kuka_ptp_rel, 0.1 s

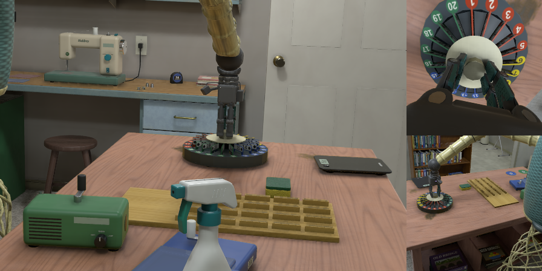R joints 98 7 46 72 -65 -54 -95, 853 38 856, 0 0 -100, 53 85 0, 42. Torso joints 763. Base. Camera -16 -1784 1271, 39 90 -21, 92 -39 4

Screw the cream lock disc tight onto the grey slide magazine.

PTP_REL {A1 0.55, A2 -0.52, A3 -1.18, A4 0.02, A5 1.40, A6 0.76, A7 7.31}
GRIP(26.2)
